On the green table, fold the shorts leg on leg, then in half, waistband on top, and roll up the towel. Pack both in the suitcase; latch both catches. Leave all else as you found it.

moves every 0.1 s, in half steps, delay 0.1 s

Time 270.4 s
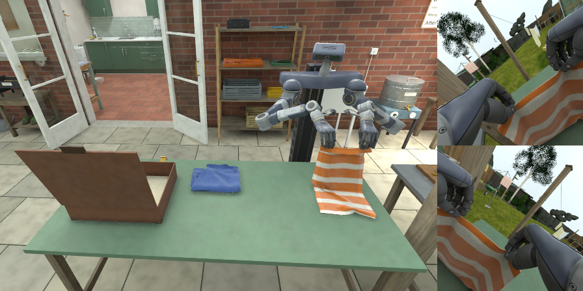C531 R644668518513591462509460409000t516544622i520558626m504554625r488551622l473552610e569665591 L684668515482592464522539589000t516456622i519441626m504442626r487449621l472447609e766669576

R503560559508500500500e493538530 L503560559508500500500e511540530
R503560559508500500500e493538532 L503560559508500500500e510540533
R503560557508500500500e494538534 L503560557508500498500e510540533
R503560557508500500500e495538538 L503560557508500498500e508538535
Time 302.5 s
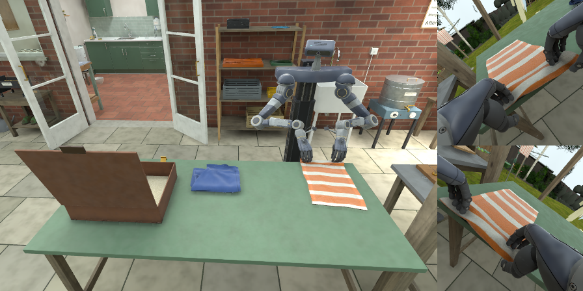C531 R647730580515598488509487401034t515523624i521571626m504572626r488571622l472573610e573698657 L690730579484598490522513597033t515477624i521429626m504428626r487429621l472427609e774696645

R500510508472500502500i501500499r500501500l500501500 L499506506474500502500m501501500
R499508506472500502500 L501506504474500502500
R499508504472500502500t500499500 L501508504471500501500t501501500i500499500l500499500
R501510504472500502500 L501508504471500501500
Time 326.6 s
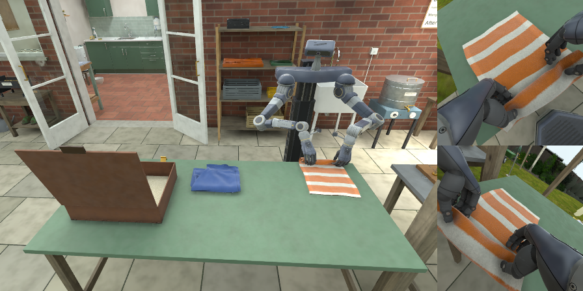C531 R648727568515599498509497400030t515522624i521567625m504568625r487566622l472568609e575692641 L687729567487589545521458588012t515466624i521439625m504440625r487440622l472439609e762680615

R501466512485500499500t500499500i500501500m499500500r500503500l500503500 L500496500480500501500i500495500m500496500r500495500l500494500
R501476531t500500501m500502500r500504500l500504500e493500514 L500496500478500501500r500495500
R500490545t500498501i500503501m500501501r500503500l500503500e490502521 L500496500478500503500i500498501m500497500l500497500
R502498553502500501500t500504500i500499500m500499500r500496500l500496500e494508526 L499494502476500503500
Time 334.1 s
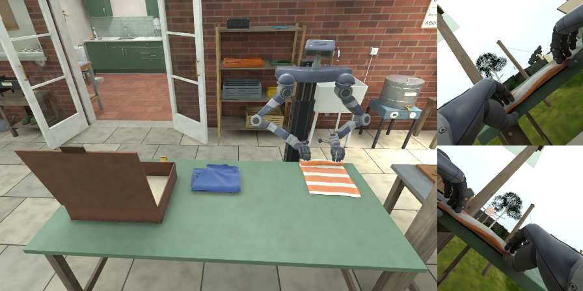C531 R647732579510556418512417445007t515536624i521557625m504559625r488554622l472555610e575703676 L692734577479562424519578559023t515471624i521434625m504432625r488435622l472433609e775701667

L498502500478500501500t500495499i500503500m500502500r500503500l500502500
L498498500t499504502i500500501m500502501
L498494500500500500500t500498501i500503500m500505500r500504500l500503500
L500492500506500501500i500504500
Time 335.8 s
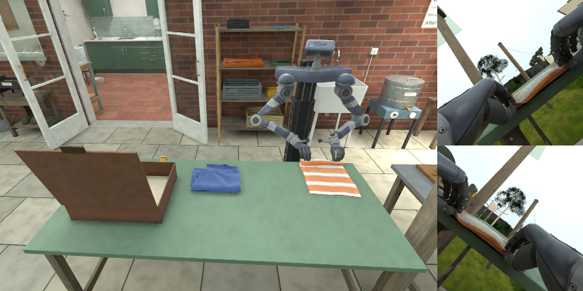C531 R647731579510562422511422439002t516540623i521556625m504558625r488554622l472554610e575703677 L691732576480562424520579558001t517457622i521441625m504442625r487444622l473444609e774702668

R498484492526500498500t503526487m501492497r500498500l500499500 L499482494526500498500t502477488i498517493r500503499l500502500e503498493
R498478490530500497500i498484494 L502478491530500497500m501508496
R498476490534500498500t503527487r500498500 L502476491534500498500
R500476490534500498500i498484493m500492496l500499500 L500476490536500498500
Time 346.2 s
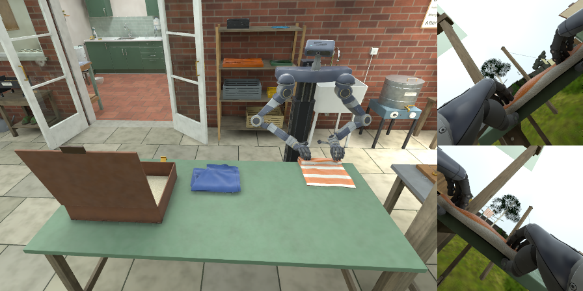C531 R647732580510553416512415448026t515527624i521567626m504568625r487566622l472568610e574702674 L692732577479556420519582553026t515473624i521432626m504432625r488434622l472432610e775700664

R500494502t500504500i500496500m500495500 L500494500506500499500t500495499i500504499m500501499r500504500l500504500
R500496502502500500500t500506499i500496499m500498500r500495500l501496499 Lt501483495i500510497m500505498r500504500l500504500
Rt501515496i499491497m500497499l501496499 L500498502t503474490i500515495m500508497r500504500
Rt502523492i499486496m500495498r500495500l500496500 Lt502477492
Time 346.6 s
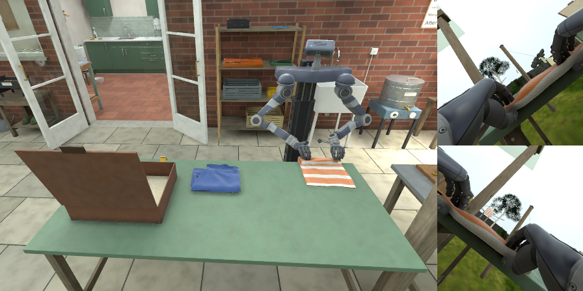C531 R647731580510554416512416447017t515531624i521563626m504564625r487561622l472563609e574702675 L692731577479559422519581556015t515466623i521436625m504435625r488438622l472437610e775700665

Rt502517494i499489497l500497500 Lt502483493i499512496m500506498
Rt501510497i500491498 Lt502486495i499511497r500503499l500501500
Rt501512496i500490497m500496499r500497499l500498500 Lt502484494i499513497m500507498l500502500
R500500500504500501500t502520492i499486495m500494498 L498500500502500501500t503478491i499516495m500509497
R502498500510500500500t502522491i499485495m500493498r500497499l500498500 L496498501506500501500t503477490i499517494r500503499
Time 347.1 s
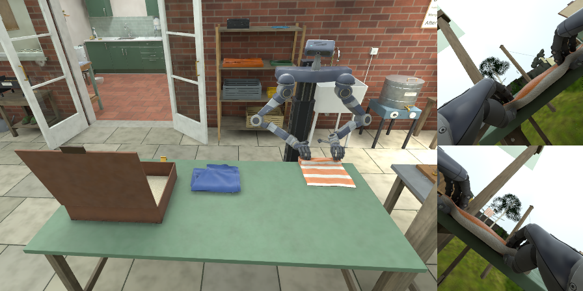C531 R647731580510554416512416447010t516537623i521560625m504562624r487559622l472559609e574702675 L692731577479559422520581556012t515463622i521436625m504436625r487439622l472439610e775700665

R502496500514502499500t503525489i499483494r500497500 L498498500510500500500t503476489i499517494m500510497r500504500l501501500
R502494500516500498500t503525488i499483493m500493497r501496500 L500496498512500499500
R501492498520500499500t503526488i499482493m500492497l500499500 L499494496516500498500i500517494l500501500
R499490496524500498500l500499500 L501490494520500497500t504475489i500518494r500504499l500501500
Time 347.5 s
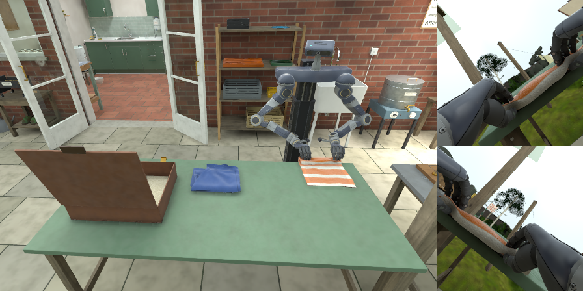C531 R647731579510562422511421439008t516537623i521559625m504560625r487558622l472557609e574702676 L691730577479564426519577560010t515462623i520437625m503437625r487440623l473440610e775700665

R499484494526500498500r500497499 L501486494524500498500m501510496l500501500
R498480492530500497500t503527487r500497499l500498500 L500482492529500499500l500501500
R500478490532500497500i498482493m501493497r500497499e501502479 L500478490533500499500l500501500
R499476488534500498500r500497499 L500476490534500498500t503473488i499517494r501503499l500501500
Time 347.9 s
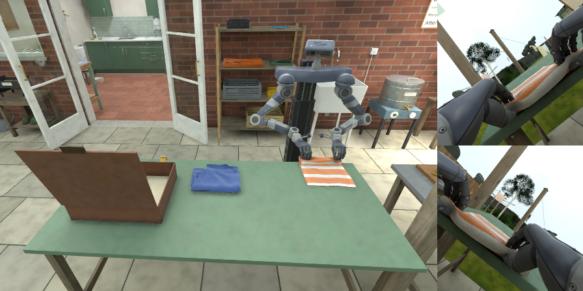C531 R647728578511576436510435424007t516537623i522558625m504559624r487556622l472556609e574702676 L691728575480576438520565574009t515463623i521439625m504438625r487441622l472441610e776700664

R499478488534500498500 L500478490534500498500e507476435
R499480488534500498500t503528487 L499480488536500498500l500501500e504472429
R499482488534500498500m500493498 L497480486536500498500i498517494m500510497r500503499e503466423
R499482486534500498500 L497480486534500496500e502458419
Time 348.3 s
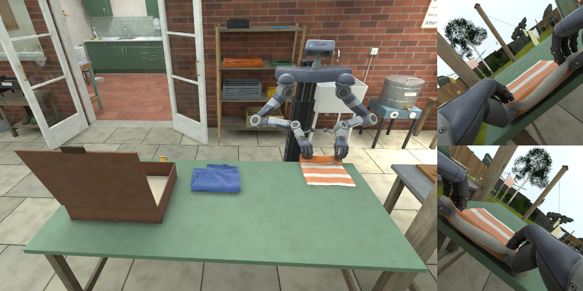C531 R647724576513590458510457410006t516537623i520558625m505558624r487555622l472555609e573700665 L691724573482590461521543588009t515463623i522440625m504439625r488442622l472442610e778695651

R497482480536500498500i500482493r500498500 L500482482534500496500r500504499l500501500e498452422
R499482478536500498500t503529487r500497500l500499500 L499482478534500498500t504471487i499517493m501509496e495450425
R498484476534502498500m500493498 L498486476534498498500m501509496l500501500e490450430
R498488474534502496500 L498490474534498498500
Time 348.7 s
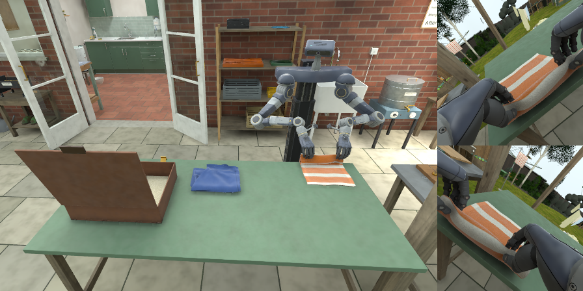C531 R647720572514598484510483402006t517536624i522557625m505557624r487554622l472555609e571692648 L691720569484598486522518596008t515464624i521440625m504440625r487444622l472443610e777684633

R499494471534500496500t502531486i497483493m500493497 L498494474536500498500
R499498471534500498500i497483493r501498499l500499500 L498498472536500498500
R497500470534500498500m500493497 L497502470534500498500l500501500
R497504468534500496500i501482493 L497504470534500498500
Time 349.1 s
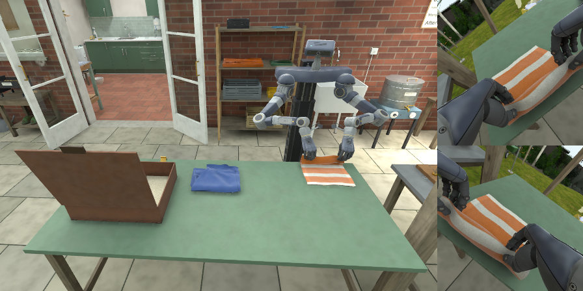C531 R647719566516598510509509401005t516536624i519557625m504556624r487553622l472554609e574684634 L690719563486598513522491597008t515464624i521441625m504441625r487444622l472444610e773675620

R497506470534500496500i501482493 L499504469534500498500e461472456
R497506470534500498500i500482493 L499506469533500499500e457474457
R497508470533500499500r500498500 L497510470533500499500
R499514471531500499500t503532485l501499500 L498514472533498499500
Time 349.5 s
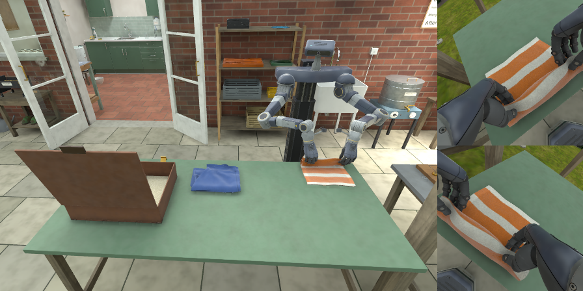C531 R646720560518591536510535407005t516536624i520556625m504556624r488552622l472553609e580678623 L690720557487592538522465591008t515465624i521442625m504441625r487444622l472445610e764670611

R498520474529502499500 L498518476530498497500
R497522478526502498500i499482492 L499522478526500498500
R498524484522500497500 L500526482520500499500
R499526488516500498500 L499526488514500499500
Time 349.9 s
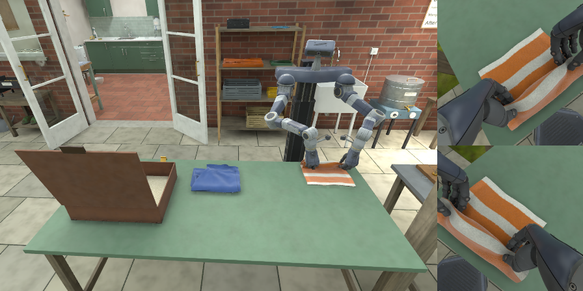C531 R646724554519580556510555417005t516536624i519556625m504555624r488552622l473552609e591673614 L689724552488580559521444580008t515465624i521442625m504441625r487444622l472445610e752668604

R499524494509500502500i503482493 L501524496510500498500r500502500
R499520502504500501500 L502520501506500499500t504470486
R497512507 L502512508
R500506510m500494498r500499499 L501506512
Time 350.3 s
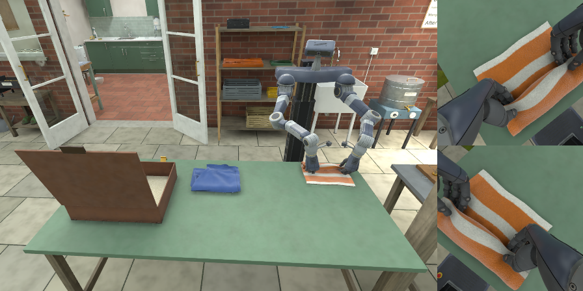C531 R646729553520575563511562422005t516535624i519556626m504555624r488551622l473552609e597673611 L689728550489575565521438575008t515464624i521442625m504442624r487445622l472445610e745668601

R502504516 L502506516
R501502520 L503506522
R500502527t503533485i499482492 L504506528
R501502533502500501500r500498500e482508512 L504506534e523506509
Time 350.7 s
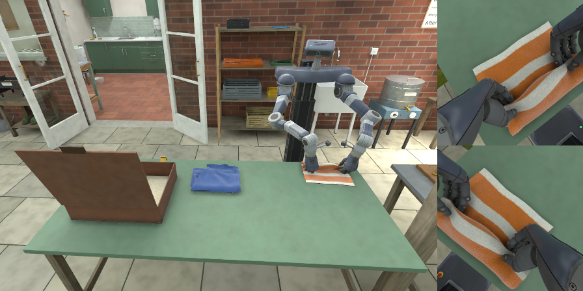C531 R646729555520575563511562422005t517535624i521555626m504555624r488551622l473552609e595674612 L689728552489575565521438575008t515465624i521442625m504442624r487445622l472445610e747669602

R503502538t503533485e479508515 L503506540
R501502541m501494497 L504506542
R502502545 L505506548
R503502547 L505506550
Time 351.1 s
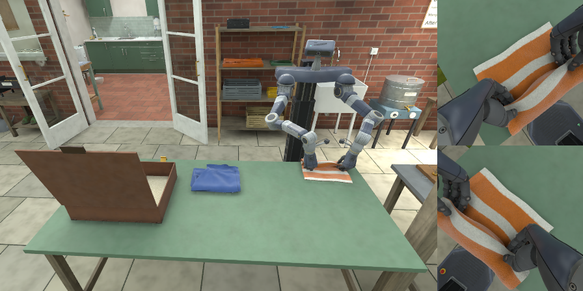C531 R646729562520575563511563423005t515536624i517555625m504555624r487550622l473552609e590677616 L689729559489575565521438576008t516465624i521442625m504442624r487445622l472445610e753671605

R502502534 L504506536
R500502516 L504506518
R499502506 L502506508
R499502504500500500500
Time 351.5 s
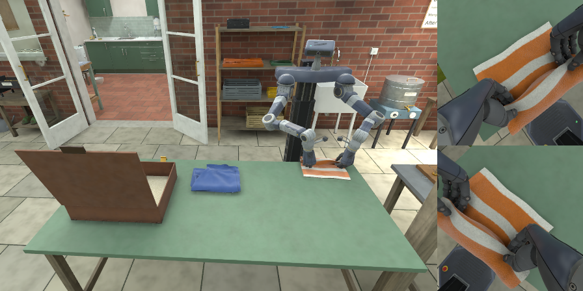C531 R647729569520575563511563423005t515536624i517555625m504555624r487550622l473552609e587679619 L690729566489575565521438576008t516465624i521442625m504442624r487445622l472445610e757673608

hold
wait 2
R499500502 L501504506
R499498502 L501502506
R499496502 L503500505
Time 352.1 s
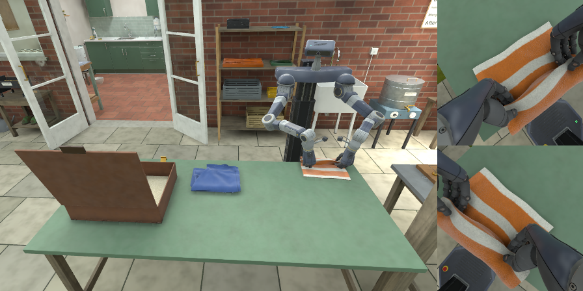C531 R647729568520575563511563423005t515536624i517555625m504555624r487550622l473552609e587680620 L690728566489575565521438575008t516465624i521442625m504442624r487445622l472445610e757673608

R499494502498500500500 L503498503
R500494502486500501500t503526490i503485495m500496499r500501499l499501500
R502494501472500502500t501511496i504495498m500501500r500506500l499506500
R502494501472502502500t500500499i504502500m500504501r500507500l500507500e476508522
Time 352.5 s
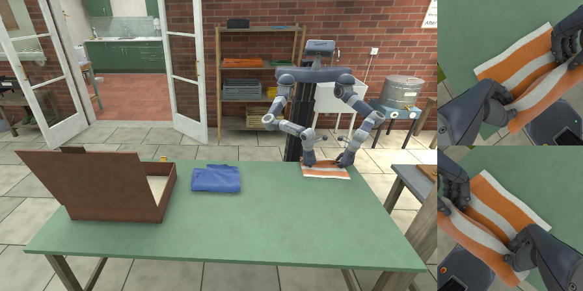C531 R647728568519578560511559420005t515536625i517556626m504555624r487551622l473552609e585680621 L690728565489575565521438575008t515465624i521442625m504442624r487445622l472445610e757673608

R502496501478500501500t499499499i502503499r500508500l500507500
R502498500480500501500t498497500i501505499m500505500r500507499l500507500
R501498498480500501500t498497500i501504499m500505500l500506500
R502498500480500503500t499496500i500506499m500506500r500505500l500506500
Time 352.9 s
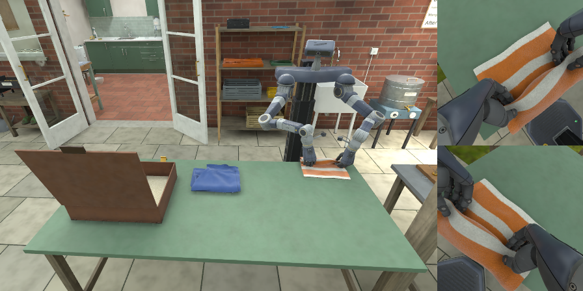C531 R647728567519588544510543410012t516533624i521560625m504560625r487560622l472560609e581682626 L690728566489575565521438575008t515465624i521442625m504442624r487445622l472445610e757673608

R500496500480500503500t499495500i500504500r500504500l500505500 L501500504498498499500t503472488i499515495m500507498
R500496500478500501500t500495499r500504500l500504500 L499500504485498499500t502475490i500513496m500506498
R500496500478500501500t500495500i500502501m500501500r500503500l500503500 L499498502474500502500t502477491i500512496
R500496502476500502500m500501500e487510522 L499498502472500502500t502482494i500509497m500504499r500500499l500498500e529504520
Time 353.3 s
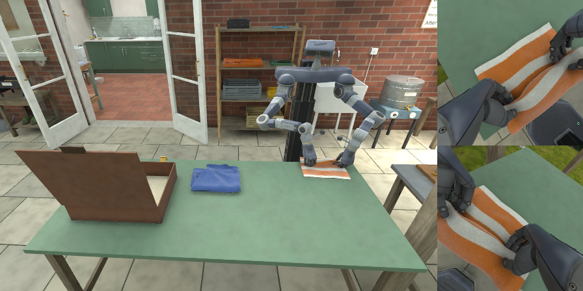C531 R647728566517594529509528404024t515527624i521566625m504566625r487565621l472567609e578685630 L690728565489578562520441578008t515465624i520442625m504442625r487445622l472445610e759673609

R501496504474500502500t500498500 L499498502476500502500t500494498i500502499m500499500r500496499l500494500
R501496506472500502500r500501500l500501500 L498498500478500501500t499502500i500498500m500497500r500494499
R501496506471500501500m500501500 L498500500478500503500t499504500i500497500m500497500r501493500l500494500
R499496506471500501500 L498498500478500503500t499505500i500496499m500496499r501493500l500493500
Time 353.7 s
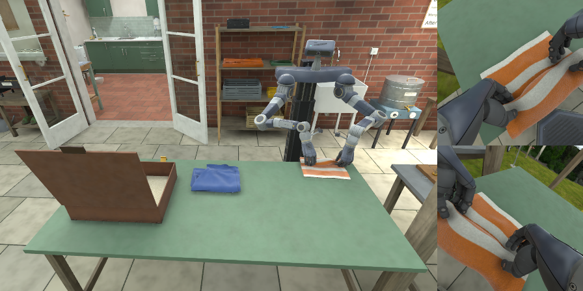C531 R647727566516598510509508401028t515524624i521567626m504567625r487567621l472569609e576688636 L690728565488588546521457588012t516466624i521439626m504439625r487441622l472440610e764674613

R499492506472500502500t500501500 L500496500478500501500t499505500i500496499m501496500
R502476508478500503500t500502500 L500496500478500501500t500506500i500495499m501496500r500496500l500494500
R501462512486500501500e492496508 L500498500478500503500t500505500i500497500m500497500
R499472531t500502500e489498515 L499498502476500502500t500504500m500499500
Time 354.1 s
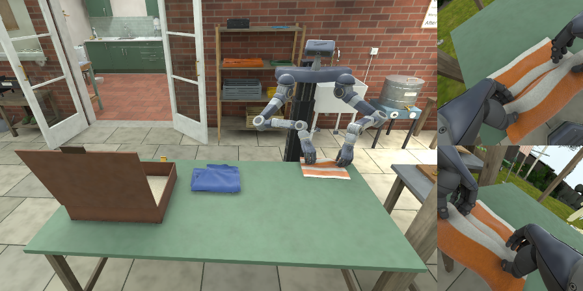C531 R647724566515598490509488401028t515524624i521567626m504567625r487568621l472569609e575693643 L689727564487594531522472594023t515472624i521434625m504435625r488435622l472433610e768676617

R500490551500500500500e490508529 L499496506474500502500r500499500
R498500562504500499500e492512535 L500494508472500502500t499500500i500499500r500502500l501502500
R498502560t500499500i500501500m500501500r500502500l500502500e491510533 L501494506470500503500t500499500i500500501m500499500r500499500l501499500
R496510538504500501500e495506522 L501496506469500501500e513520530
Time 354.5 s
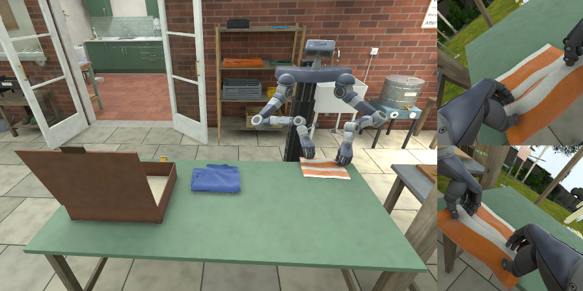C531 R647720576515598488509486401026t515526624i521567626m504567625r487568621l472569609e572694649 L689727563485598512522491597027t515475624i521432625m504433625r488433622l472432610e772679622

R495522515508500500500t500498500i500503500m500502500r500503500l500503500 L499494506473500500500i500501500
R495528505508500500500 L499478506480500503500
R495526505506498501500t500497500i500503500m500503500r500502500l500503500 L501462512486500501500
R497518505 L499470533
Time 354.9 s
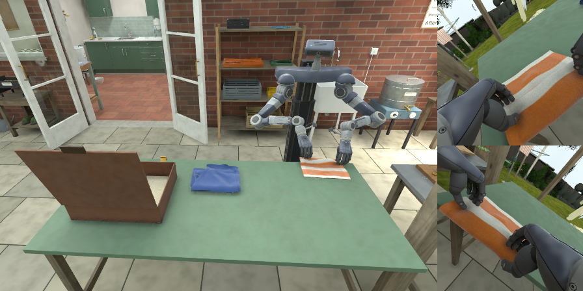C531 R646725581515599492509491401030t515524624i521570626m504569625r487570621l472572609e572695653 L689724564484598492522511597026t515474624i521433625m504432625r488432622l473431610e774683628

R499510506498500500500 L498490552e510506516
L496500563502500501500e511508522
R500502502i499500500 L497500558504500501500t500501500i500498500m500499500r500499500l500498500
L496510538506500499500
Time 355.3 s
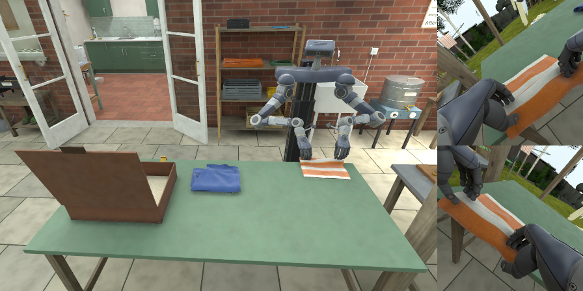C531 R646727582515599492509491401034t515522624i522571626m504572625r487572621l472574609e571696655 L689720573484598490522514597026t515474624i521433625m504432625r488432622l473430610e777685633

Rr501500500 L493522516508500498500t500502500i500497500m500498500r500498500l500497500
L495526505508500498500r500498500
Ri500500499 L495526505506500499500t500503500i500498500m500497500r500497500l500498500
L495520505
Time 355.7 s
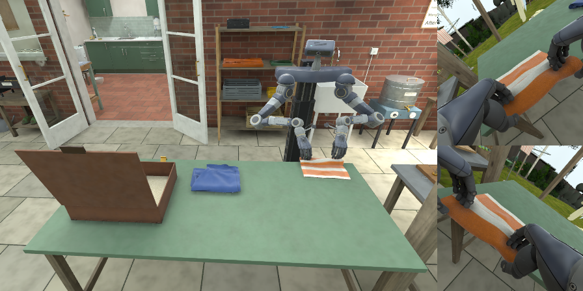C531 R646727582515599492509491401034t515522624i521571626m504571625r488572621l472574609e572696655 L688724578484599495522509597030t515476624i521430625m504431625r488431622l473428610e776687634

L497512505498500500500
Lr500498500
hold
hold
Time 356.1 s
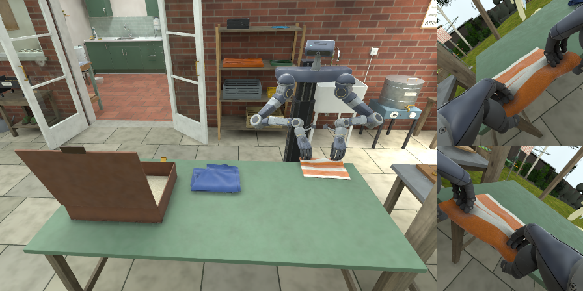C531 R646727582515599492509491401035t515522624i521571625m504571625r488572621l472574609e572696655 L687727579485599495522509597034t515478624i521429625m504429625r488429622l473427610e775688635

R491508506484500500500t500499500i500501501m499501500r499501500l501501500 L509506504484500502500t500501500i500498500m500499500r500497500l500498500
R483512508467500501500t500498500i501503501m499503500r499503500l501502500 L516512507468500503500t500502500i499497500m500497500r500495500l500497500
R488510511462502503500l500502500e499516576 L512510509462500503500i499497500e513528573
R494512510462502503500t500498500i500504500m500504500r500504500l500502500 L506510509461500501500t500503500i499497500m499496500r499495500l500498500e504528569
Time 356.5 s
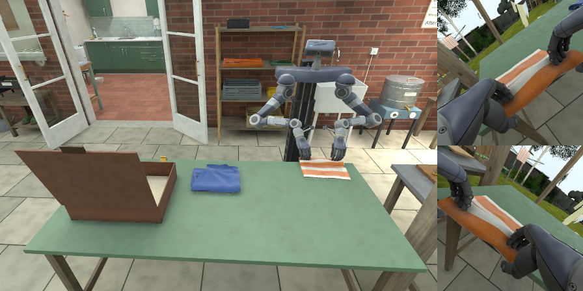C531 R644728582515597481509479403036t515521624i521572625m504572625r487573621l473575609e571698664 L689729579483597483522520596036t515479624i521427625m504428625r488427621l473425610e777691642

R497514507462500503500t500498500 L501514506462500503500i500497500e496530571
R499514504462500503500t500497500i500503500m500503500r500503500l500502500 L501514504462500503500t500503500i500497500m499496500r499497500l500498500
R499514504462500503500m500503501l500502500e514510552 L501512504462500503500
R499514504464500502500t500501500i500498500m500498501r500497500l500499500e503500530 L501510504462500503500t500498500i500502500m500502500r500503500l500501500
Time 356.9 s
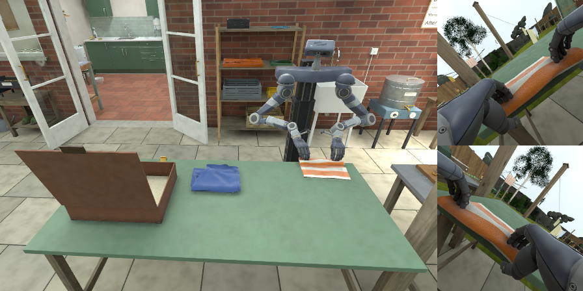C531 R644731582512587453510452413042t515519624i521576625m504576625r487577621l473577609e574702680 L690731579482587455521548585043t515481624i520423625m504424625r487422621l473423610e777698658

R500512500466500502500t501506500m500499500r500493500l500495500e501498512 L500508500464500502500t501493500m501502500r501507500l500504500
R501508498468500503500t500503500i499497500m500497500r500497500l500496500e497498497 L499506496467500501500t500497500m501503500r501503500l500501500e494506510
R501506498468500503500t500501500i500499500m500499500r500495500l500496500e494496481 L499504496469500501500t500497500i501505500m500504500r500505500l500503500
R501506496467500501500t500507499i500495499m500497500r500495500l500497500e493496469 L499504496467500501500t500497500m500504500r500505500l500504500
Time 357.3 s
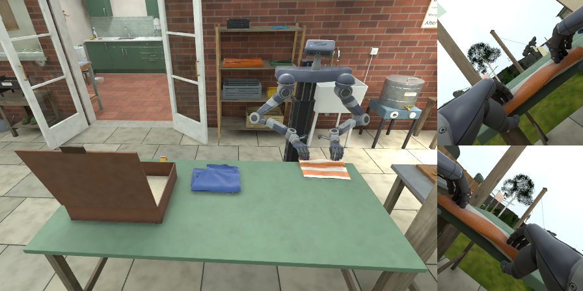C531 R644732582510572431511431429038t515522624i521575625m504575625r487574622l472574609e574701683 L690732579480572433520570569038t515477624i520425625m504425625r488426621l473425610e774701667

R501504496467500501500t500502500i500496500m500497500r500497500l500497500 L499502496467500501500i500505500m500504500l500503500
R501502498469498501500t500503500i500495500m500495500r500495500l500495500 L498500499470502503500t500497500i500505500m500504500r500505500l500504500
R502498500t500502501i500496500m500495500r500496500 L498496500t500497500i500505500m500504500r500504500l500504500
R502494501i500495500m500495500r500495500l500495500 L498494500t500497500i500505500m500504500r500505500l500505500
